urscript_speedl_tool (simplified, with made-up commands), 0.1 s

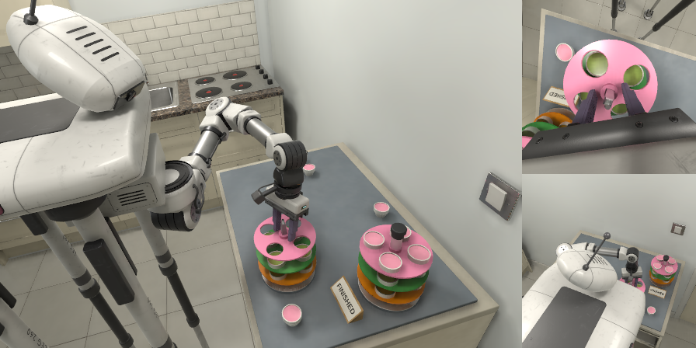R -8 630 613, -14 98 -13, -68 0 73, 44. Base. Camera 808, -7 58 81, 99 11 0

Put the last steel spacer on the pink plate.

speedl(in_tool([0.000, 0.000, 0.000, 0.00, 0.00, 0.00]), a=5)
rq_move(152)
set_base([0.000, 0.000, 0.00])
